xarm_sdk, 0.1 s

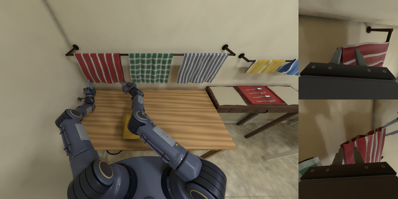R 743 228 1036, 76 65 0, -65 76 5, 30. L 745 526 1036, 87 12 47, -47 -6 88, 38. Base. Head 0 49. Camera 53 3 1598, 66 0 -75, 0 -100 0
right.set_servo_cartesian([743.2, 228.4, 1036.1, 93.8, 86.9, 134.2])
right.set_gripper_position(228)
left.set_servo_cartesian([744.7, 525.9, 1035.9, 61.9, 0.1, 98.0])
left.set_gripper_position(297)
base.move(0.0, 0.0, 0.0)
head.move(0.0, 48.8)

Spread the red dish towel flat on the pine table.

right.set_servo_cartesian([750.6, 234.6, 1035.8, 94.0, 86.9, 134.3])
left.set_servo_cartesian([753.1, 527.2, 1039.2, 61.9, 0.0, 98.1])
base.move(0.0, 0.1, 0.0)
head.move(-0.1, 48.7)
